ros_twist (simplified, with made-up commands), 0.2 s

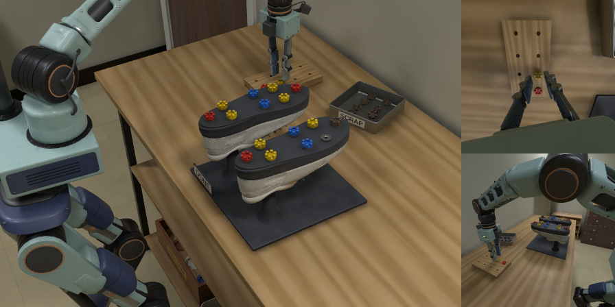R 661 159 70, 0 1 -100, 36 -93 -1, 31. Base. Camera -14 -1314 1044, 26 74 -62, 93 -37 -6

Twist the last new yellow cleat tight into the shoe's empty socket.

twist: {linear: {x: 0.005, y: 0.001, z: -0.020}, angular: {x: 0.00, y: 0.00, z: 0.00}}
gripper: {position: 0.031}
cmd_vel: {linear: {x: 0.000, y: 0.000}, angular: {z: 0.00}}
